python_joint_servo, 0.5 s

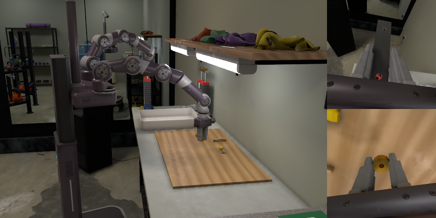R joints 23 79 13 39 0 50 -127, 560 -398 74, -1 1 -100, -97 -24 1, 28. L joints 17 32 33 56 103 -49 107, 586 520 408, 23 84 -48, 96 -27 -2, 31. Torso joints 885. Base. Camera -276 -1707 662, 40 88 -26, 91 -41 0
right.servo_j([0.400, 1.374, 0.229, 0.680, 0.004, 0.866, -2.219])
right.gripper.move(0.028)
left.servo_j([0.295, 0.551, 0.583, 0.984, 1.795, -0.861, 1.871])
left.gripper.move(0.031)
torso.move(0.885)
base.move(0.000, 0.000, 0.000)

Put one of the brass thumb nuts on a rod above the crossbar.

right.servo_j([0.401, 1.372, 0.230, 0.682, 0.005, 0.865, -2.219])
right.gripper.move(0.000)
left.servo_j([0.294, 0.548, 0.601, 0.988, 1.773, -0.860, 1.900])
left.gripper.move(0.000)
